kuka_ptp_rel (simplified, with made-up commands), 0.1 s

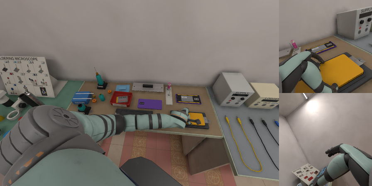R joints -35 14 -3 112 43 52 19, 297 -393 159, 100 5 8, 2 -93 36, 81, tips 13 -10 103, 18 89 104, 3 90 105. L joints 31 16 -46 84 11 -68 121, 527 30 27, 27 -47 -84, -87 -49 0, 43, tips 13 -3 100, 12 -79 99, 5 -38 53. Torso joints 283. Base. Head 37 45. Camera 99 48 658, 50 42 -76, 60 -80 -5

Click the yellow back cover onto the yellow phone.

L: GRIP(28.5)
L: SET_thumb({thumb_x -1.0, thumb_y 6.1, thumb_z 1.1})
L: SET_index({index_x -1.0, index_y -7.9, index_z 0.0})
